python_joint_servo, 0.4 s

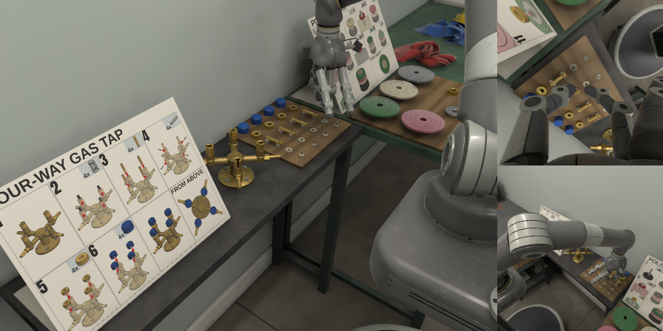R joints 69 49 50 88 -60 77 -173, 540 -348 105, -5 4 -100, -78 62 6, 14, tips 0 -20 176, 30 123 158, 0 18 178, -30 125 156. Torso joints 699. Base. Camera 8 666 727, 49 -62 -61, -79 -62 0
arm.servo_j([1.197, 0.856, 0.867, 1.543, -1.054, 1.336, -3.017])
arm.gripper.move(0.014)
arm.move_thumb(0.000, -0.020, 0.176)
arm.move_index(0.030, 0.123, 0.158)
arm.move_middle(0.000, 0.018, 0.178)
arm.move_ring(-0.030, 0.125, 0.156)
torso.move(0.699)
base.move(0.000, 0.000, 0.000)

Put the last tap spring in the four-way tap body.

arm.servo_j([1.233, 0.977, 0.891, 1.514, -1.167, 1.308, -2.986])
arm.gripper.move(0.015)
arm.move_thumb(0.000, -0.020, 0.175)
arm.move_index(0.030, 0.125, 0.157)
base.move(0.000, 0.000, -0.001)
